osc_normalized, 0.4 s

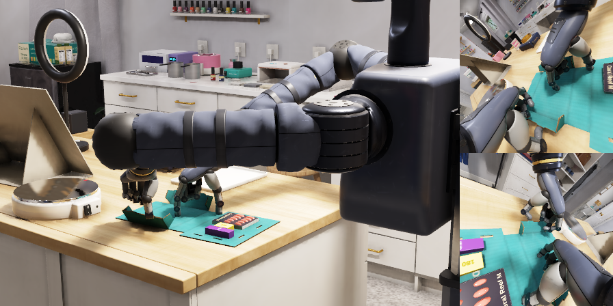R 555 -28 16, 2 0 -100, 72 69 1, 55, tips 13 -2 124, 13 91 125, 6 44 69, -10 41 61, -22 40 55. L 599 88 31, 5 -4 -100, -75 66 -7, 27, tips 15 -18 106, 16 -76 108, 6 -44 74, -10 -40 66, -22 -39 59. Base. Camera -500 1238 538, 59 -78 -23, -80 -60 -2

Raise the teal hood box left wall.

[0.000, 0.000, 0.000, 0.000, 0.000, 0.000, -0.06, 0.000, -0.007, 0.000, 0.000, 0.000, 0.000, 0.000, 0.000, 0.012, 0.001, -0.001, 0.007, -0.001, -0.004, 0.008, 0.011, -0.116, 0.026, -0.037, -0.044, -0.001, 0.47, 0.000, 0.000, 0.000, 0.000, 0.000, 0.000, 0.000, 0.000, 0.000, 0.000, 0.000, 0.000, 0.000, 0.000, 0.000, 0.001, 0.000, -0.002]
